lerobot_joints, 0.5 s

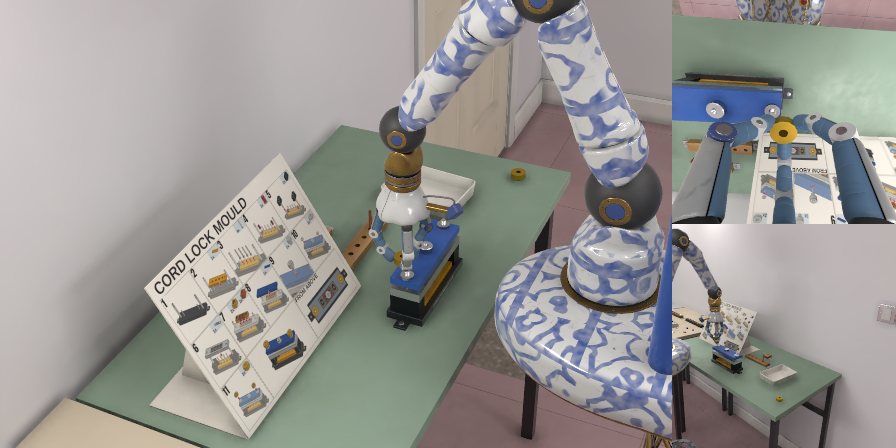R joints -3 18 5 129 -2 32 -55, 406 41 149, 1 0 -100, 44 90 1, 25, tips 0 -20 146, 17 10 146, -18 11 146. Torso joints 584. Base. Camera -189 1316 1209, 40 -71 -57, -89 -46 -5
{"j1.pos": -2.6, "j2.pos": 18.2, "j3.pos": 4.6, "j4.pos": 129.0, "j5.pos": -2.4, "j6.pos": 32.3, "j7.pos": -54.9, "grip.pos": 17, "thumb_x.pos": 0.0, "thumb_y.pos": -20.1, "thumb_z.pos": 146.4, "index_x.pos": 16.8, "index_y.pos": 10.1, "index_z.pos": 145.8, "middle_x.pos": -18.3, "middle_y.pos": 11.2, "middle_z.pos": 146.0, "t1.pos": 583.7, "forward.pos": 0.0, "left.pos": 0.0, "turn_left.pos": 0.0}

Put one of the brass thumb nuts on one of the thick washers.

{"j1.pos": 18.8, "j2.pos": 17.0, "j3.pos": 7.0, "j4.pos": 126.8, "j5.pos": -3.8, "j6.pos": 36.2, "j7.pos": -99.7, "grip.pos": 7, "thumb_x.pos": 0.0, "thumb_y.pos": -6.8, "thumb_z.pos": 140.3, "index_x.pos": 2.0, "index_y.pos": 0.2, "index_z.pos": 137.9, "middle_x.pos": -2.5, "middle_y.pos": 0.3, "middle_z.pos": 137.2, "t1.pos": 583.7, "forward.pos": 0.1, "left.pos": 0.0, "turn_left.pos": 0.0}
